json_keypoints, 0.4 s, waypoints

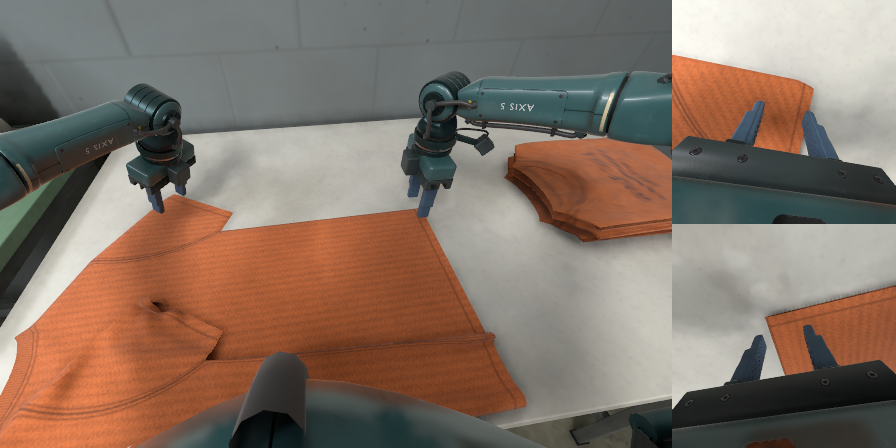R 545 -243 845, 0 1 -100, -100 0 0, 49. L 639 251 837, 16 27 -95, 84 -54 -1, 50. Base. Head -9 46. Camera 109 -12 1259, 69 -10 -72, -15 -99 0
{"right": {"points": [545.3, -243.7, 964.7, 579.7, -242.7, 844.6, 510.2, -242.6, 844.8]}, "left": {"points": [619.7, 219.1, 951.2, 668.3, 232.2, 836.7, 609.3, 269.8, 837.4]}, "base": [0.0, 0.0, 0.000], "head": [-0.150, 0.800]}

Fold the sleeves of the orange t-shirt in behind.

{"right": {"points": [545.5, -242.6, 948.0, 579.6, -242.7, 827.9, 510.2, -242.5, 828.2]}, "left": {"points": [643.0, 223.6, 941.2, 692.3, 236.4, 827.1, 633.3, 274.0, 827.3]}, "base": [-0.1, 0.0, 0.000], "head": [-0.148, 0.802]}
